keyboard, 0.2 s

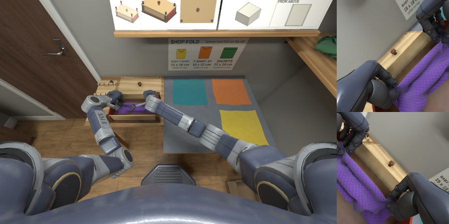R -128 661 454, -5 98 17, -30 -18 94, 0, tips 16 33 124, 21 47 125, 6 46 125, -12 47 122, -28 49 110. L -303 662 452, 6 98 17, -28 18 -94, 0, tips 16 -33 123, 21 -48 125, 6 -47 125, -13 -47 122, -27 -49 109. Base. Head 0 60. Camera 724, 0 87 50, 100 0 0

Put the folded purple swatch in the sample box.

R> f12 w8 i4 j1 L> f12 w8 i4 l2
